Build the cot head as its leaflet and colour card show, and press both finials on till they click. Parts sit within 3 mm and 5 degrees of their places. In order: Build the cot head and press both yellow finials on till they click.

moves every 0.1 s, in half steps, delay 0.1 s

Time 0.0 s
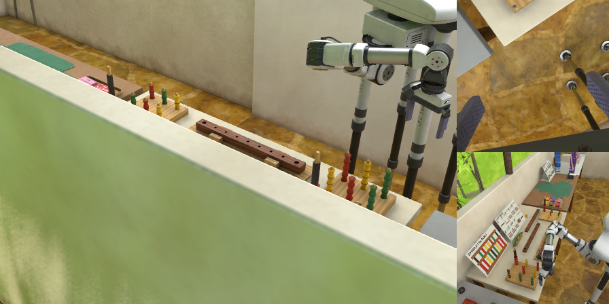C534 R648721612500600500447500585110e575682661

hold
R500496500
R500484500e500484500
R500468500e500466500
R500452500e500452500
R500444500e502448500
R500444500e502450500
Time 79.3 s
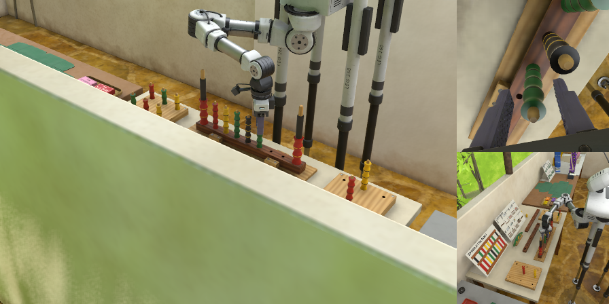C534 R528752661500600500499500600044e477686735

R506440499
R524436495500498500500
R549444491
R579456488
R598468486500498500500
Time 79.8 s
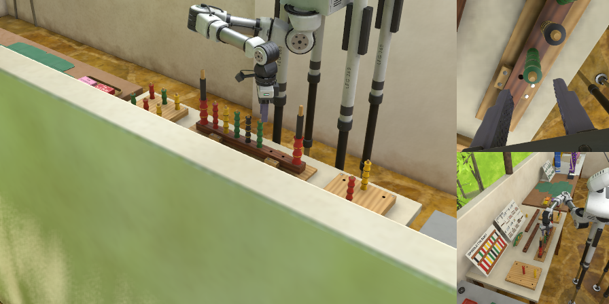C534 R533738661500600500498500600044e478680732

R608478484
R609482480500496498500
R607490472
R604494459500496498500
R597498445
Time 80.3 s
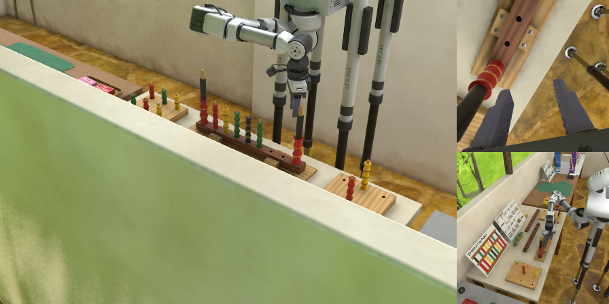C534 R558732656500600500496500600044e482670703

R590500433500496500500
R584504423
R578506420
R575508417498498500500
R571508414498496500500
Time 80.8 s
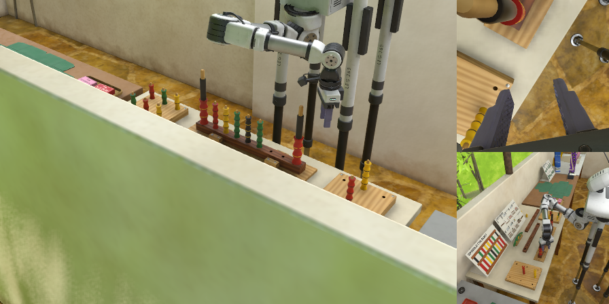C534 R581733639499600501494499600044e499667673

R572510412
R572512412
R571518414498498500500
R567522417498496500500
R553532430
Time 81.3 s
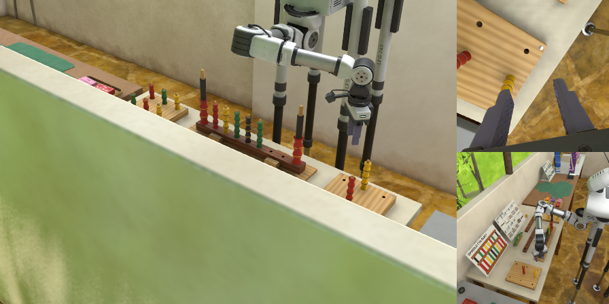C534 R599735617499600501492499600044e518669654

R539540447
R519540470
R507530487
R499516496
hold
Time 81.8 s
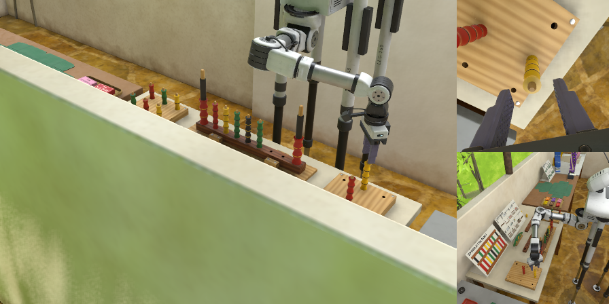C534 R608744606499600500491499600044e529675646

R500502500
hold
hold
R498522500
R500546500
R500558500
